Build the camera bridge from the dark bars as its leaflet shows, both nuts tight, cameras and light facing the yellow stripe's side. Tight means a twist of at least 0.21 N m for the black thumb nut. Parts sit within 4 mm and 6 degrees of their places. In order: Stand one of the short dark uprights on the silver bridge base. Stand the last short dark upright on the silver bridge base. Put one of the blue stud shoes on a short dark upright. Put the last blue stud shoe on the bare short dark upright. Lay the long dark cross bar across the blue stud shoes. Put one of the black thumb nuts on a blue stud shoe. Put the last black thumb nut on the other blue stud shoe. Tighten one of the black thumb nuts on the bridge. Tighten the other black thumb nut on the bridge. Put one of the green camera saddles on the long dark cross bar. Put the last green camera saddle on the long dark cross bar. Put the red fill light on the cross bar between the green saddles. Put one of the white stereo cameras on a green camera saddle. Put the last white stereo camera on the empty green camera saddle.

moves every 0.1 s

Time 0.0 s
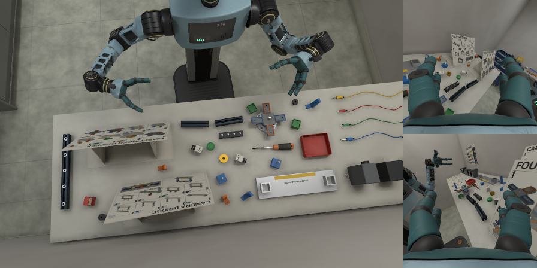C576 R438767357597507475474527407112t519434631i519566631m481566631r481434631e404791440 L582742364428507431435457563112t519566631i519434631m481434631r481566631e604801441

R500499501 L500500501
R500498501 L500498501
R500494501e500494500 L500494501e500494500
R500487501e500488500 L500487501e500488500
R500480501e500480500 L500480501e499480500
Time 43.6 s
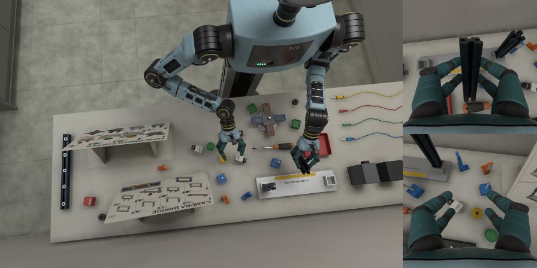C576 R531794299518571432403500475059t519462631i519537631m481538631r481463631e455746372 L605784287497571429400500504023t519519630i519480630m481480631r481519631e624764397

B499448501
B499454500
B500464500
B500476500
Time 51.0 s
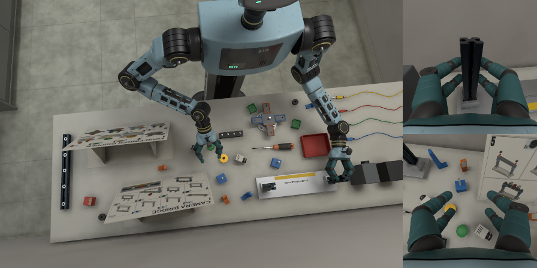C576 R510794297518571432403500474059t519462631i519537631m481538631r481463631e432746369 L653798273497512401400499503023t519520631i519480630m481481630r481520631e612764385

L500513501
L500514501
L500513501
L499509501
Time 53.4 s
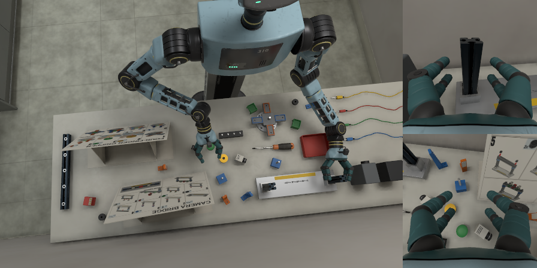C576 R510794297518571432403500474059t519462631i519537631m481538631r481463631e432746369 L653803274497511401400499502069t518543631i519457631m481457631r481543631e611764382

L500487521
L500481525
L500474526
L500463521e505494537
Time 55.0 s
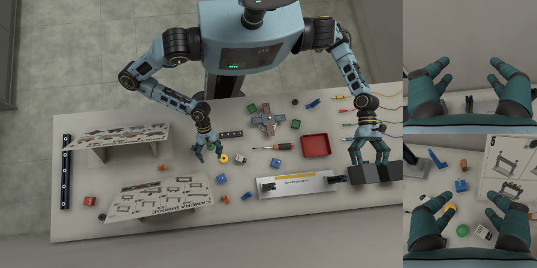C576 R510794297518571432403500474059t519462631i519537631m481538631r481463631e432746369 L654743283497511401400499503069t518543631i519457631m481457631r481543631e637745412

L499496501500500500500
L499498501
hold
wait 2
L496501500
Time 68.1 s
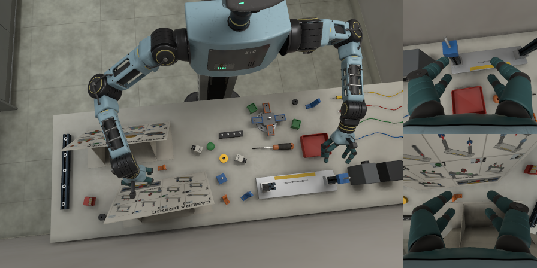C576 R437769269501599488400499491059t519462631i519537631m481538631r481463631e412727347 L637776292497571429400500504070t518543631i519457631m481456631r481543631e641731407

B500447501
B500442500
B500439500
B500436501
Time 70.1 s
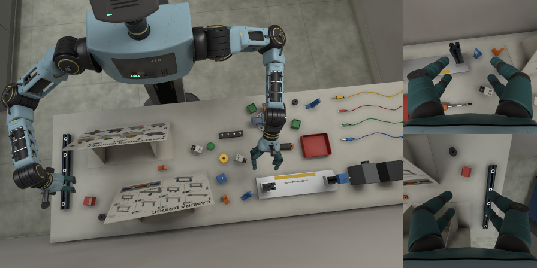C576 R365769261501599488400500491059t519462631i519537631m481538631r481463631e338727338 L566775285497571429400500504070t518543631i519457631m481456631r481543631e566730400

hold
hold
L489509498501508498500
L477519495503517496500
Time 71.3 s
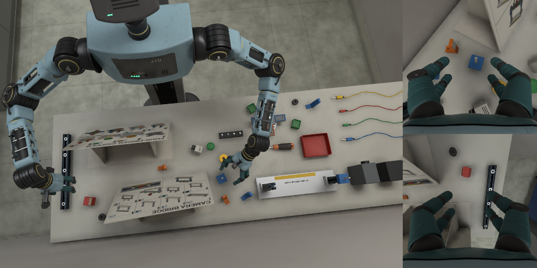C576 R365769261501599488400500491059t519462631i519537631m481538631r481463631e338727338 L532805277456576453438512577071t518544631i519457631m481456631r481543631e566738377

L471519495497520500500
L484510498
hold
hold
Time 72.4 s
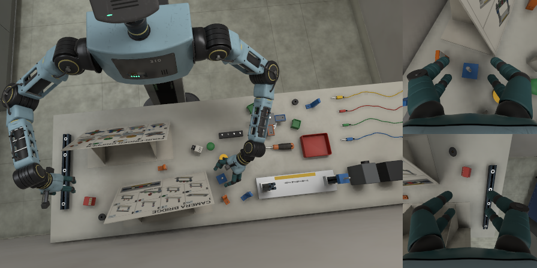C576 R365769261501599488400500491059t519462631i519537631m481538631r481463631e338727339 L526809276450575458448513585071t518544631i519457631m481456631r481543631e562743372

hold
L498509498500501499500t500493500i500506500m500507500r500494500
L495518495t500489500m500511500r500489500
L493525494500502499500t500495500m500505500r500495500
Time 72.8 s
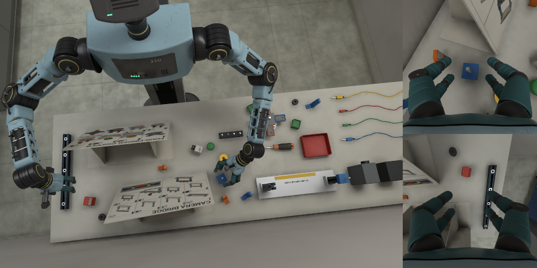C576 R365769261501599488400500491059t519462631i519537631m481538631r481463631e338727339 L526812275450576458449513585059t518536631i519461631m481463631r481537631e561744371

L493525494500501499500t500495500i500505500m500505500r500495500
L493524494i500505500m500503500r500497500
L493522495t500496500i500506500m500506500r500494500
L495516497t500487498i500519497m500520496r500480496
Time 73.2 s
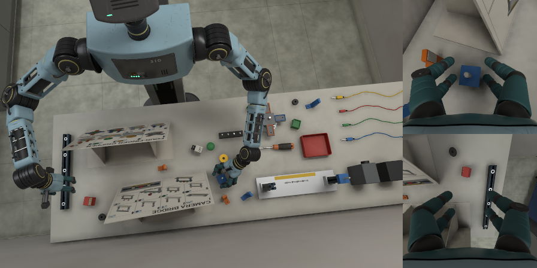C576 R365769261501599488400500491059t519462631i519537631m481538631r481463631e338727339 L523820273450576459450513585049t518532631i519467631m481468631r481533631e556748367

Lt500496499i500506499m500506499r500494499
Lt500503500i500498500m500497500r500503500
Lt500507501m500493501r500507501
L500501501i500494501m500493501r500506501
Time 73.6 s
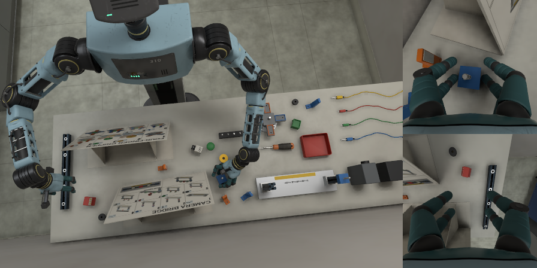C576 R365769261501599488400500491059t519462631i519537631m481538631r481463631e338727339 L523821273450576458450513585047t518532631i519469630m481468631r481532631e555749366

L500500501m500497501r500503501
Lm500509500r500501500
Lm500510501
Lm500519496r500495500
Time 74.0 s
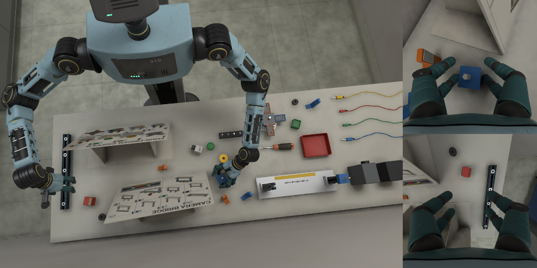C576 R365769261501599488400500491059t519462631i519537631m481538631r481463631e338727339 L523821273450576459450513585049t518533631i519468631m481474631r481532631e555749366

Lm500518495r500489501
Lm500518494
Lm500518493
hold
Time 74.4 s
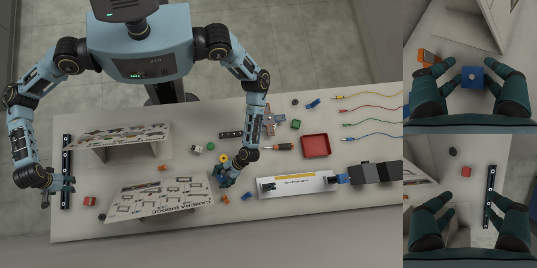C576 R365769261501599488400500491059t519462631i519537631m481538631r481463631e338727338 L523821273450576459450513585049t518533631i519468631m481480630r481532633e555749366

hold
Lm500515494
Lm500515495r500487498
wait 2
L500496502
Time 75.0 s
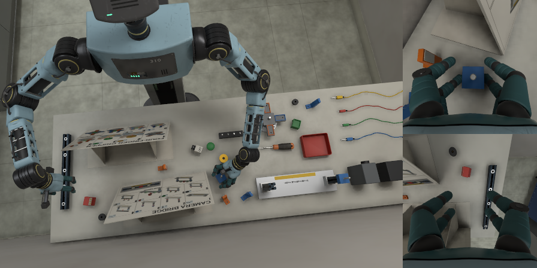C576 R365769261501599488400500491059t519462631i519537631m481538631r481463631e338727338 L523821273450576459450513585049t518533631i519468631m481480629r481532633e555749366

L501489502
L503478503
L506468504500498500500
L510459504501493499500
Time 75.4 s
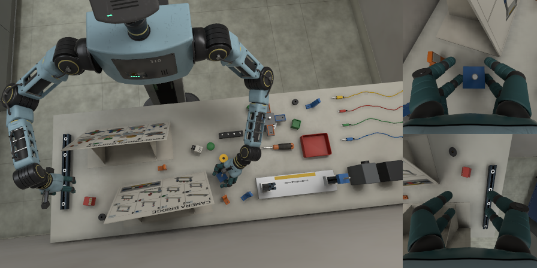C576 R365769261501599488400500491059t519462631i519537631m481538631r481463631e338727339 L524814274451576458449513585049t518533631i519468631m481482629r481534633e558747368

L516453503503487498500
L527445502504478497500
L537440501505471497500
L546439501505465497500
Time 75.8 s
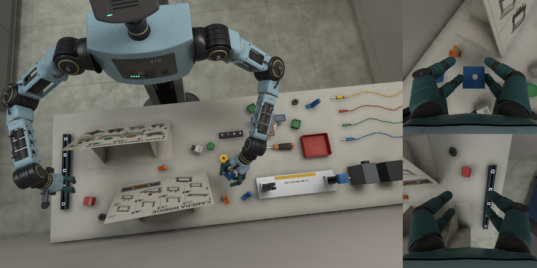C576 R365769261501599488400500491059t519462631i519537631m481538631r481463631e338727339 L533797274465580451430512571049t518533631i519468631m481482629r481534633e566739374

L553440501504462498500
L560445500502459498500
L564452500499457498500
L567463500496454499500
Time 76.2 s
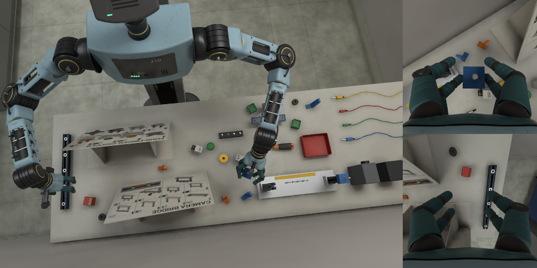C576 R365769261501599488400500491059t519462631i519537631m481538631r481463631e338727339 L553780273490581443407512534049t518533631i519467631m481482629r481534633e573728379

L567475500494453499500
L559489500492455499500
L548501500492461499500
L531505501494473499500
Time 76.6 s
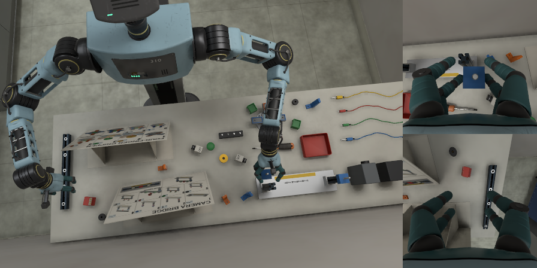C576 R365769261501599488400500491059t519462631i519537631m481538631r481463631e338727338 L571777273518577439402513488049t518533631i519467631m481482629r481534633e572730382

L516504502496485499500
hold
L502501502
hold
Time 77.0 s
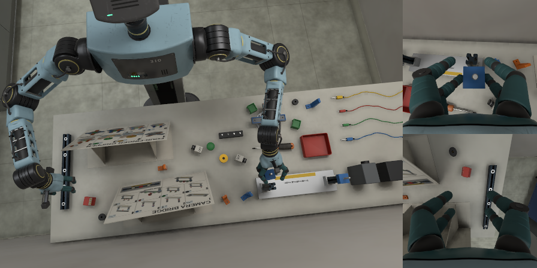C576 R365769261501599488400500491059t519462631i519537631m481538631r481463631e338727338 L574777273524575439403513479049t518533631i519467631m481482629r481534633e570733383

hold
hold
L508500503500506506500
L514500505500511511500
L515499505499511511500
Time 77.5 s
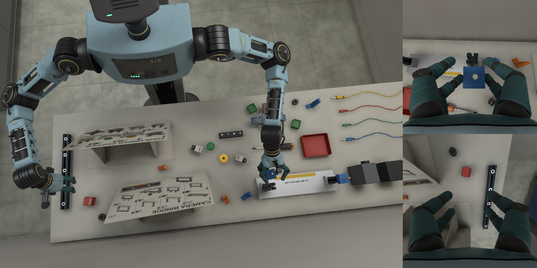C576 R365769261501599488400500491059t519462631i519537631m481538631r481463631e338727338 L575778273517577438402509484049t518533631i519467631m481482629r481534633e571731384

L510497503
hold
hold
hold
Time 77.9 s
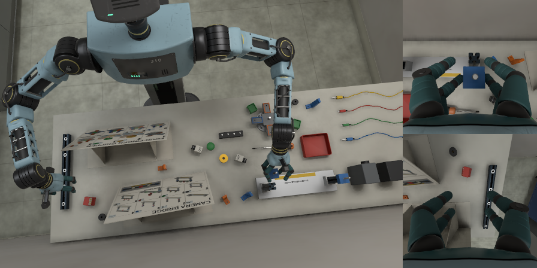C576 R365769261501599488400500491059t519462631i519537631m481538631r481463631e338727338 L578778274509577436401502489049t518533631i519467631m481482629r481534633e572728385

hold
hold
hold
hold
L500501490
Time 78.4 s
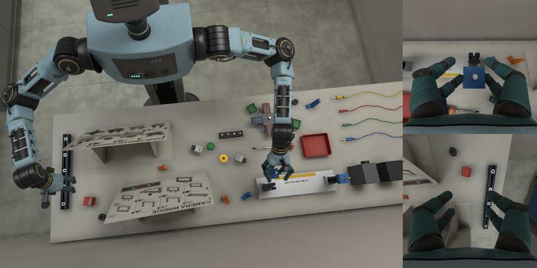C576 R365769261501599488400500491059t519462631i519537631m481538631r481463631e338727338 L578777274509577436401503489049t518533631i519467631m481482629r481534633e572728385

L501502478
L502503469
L503503467
L501505474
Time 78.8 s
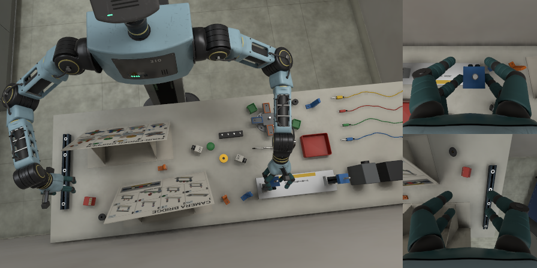C576 R365769261501599488400500491059t519462631i519537631m481538631r481463631e338727338 L578779264509577437401502489049t518533631i519467631m481482629r481534633e571731377

L500507484
L499509493
L500509498
L500509500
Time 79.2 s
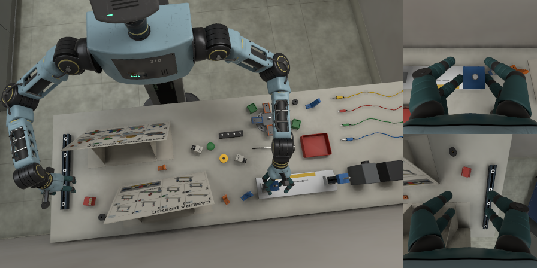C576 R365769261501599488400500491059t519462631i519537631m481538631r481463631e338727339 L578782261509577436401502489049t518533631i519467631m481482629r481534633e569734373

L500508501
L500506501
hold
hold
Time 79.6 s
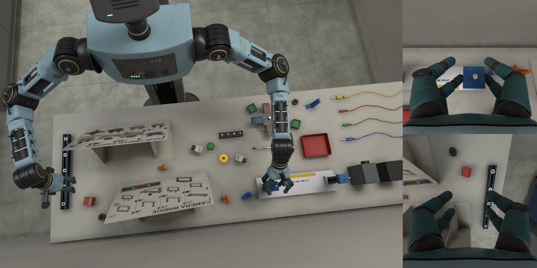C576 R365769261501599488400500491059t519462631i519537631m481538631r481463631e338727339 L578784261509577436401503489049t518533631i519467631m481482629r481534633e569735372

hold
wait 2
L499503501
L499506501
L500508501
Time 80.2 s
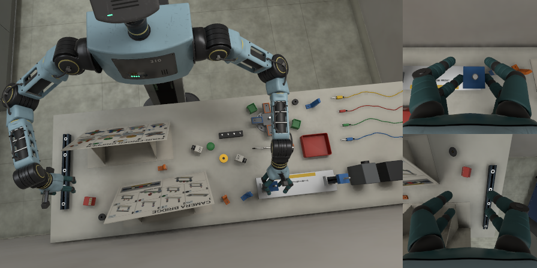C576 R365769261501599488400500491059t519462631i519537631m481538631r481463631e338727339 L578785261509577436401502489049t518533631i519467631m481482629r481534633e568735372

L500508501
L500506501
hold
hold
hold
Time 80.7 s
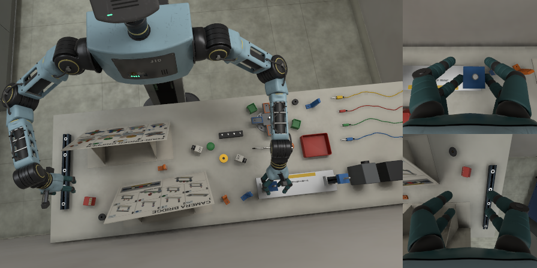C576 R365769261501599488400500491059t519462631i519537631m481538631r481463631e338727339 L578787261509577436401503489049t518533631i519467631m481482629r481534633e568736372

R494509506 Lm500507498r500493499
R487519512 Lm500501500r500501500
R479532519 Lt500502500i500498500m500498500r500502500
R473540524 L500499502t500505500i500495500m500495500r500504500
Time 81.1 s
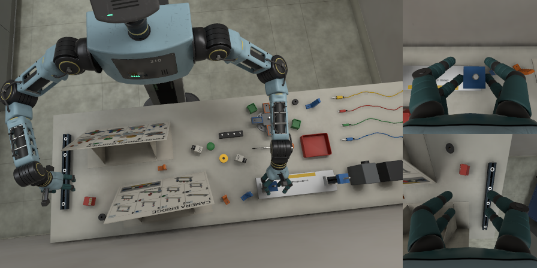C576 R362774264501599488400500491059t519462631i519537631m481538631r481463631e336727343 L578787261509577436401502489050t518533631i519467631m481481629r481536633e568736372

R469547527 L500494503t500511500i500489500m500482501r500509499e503494501
R466551530 L499488505t500507500i500492500m500478501r500508498
R465553531500501500500 L499479508t500504500m500482501r500504498
R464553532 L497472512
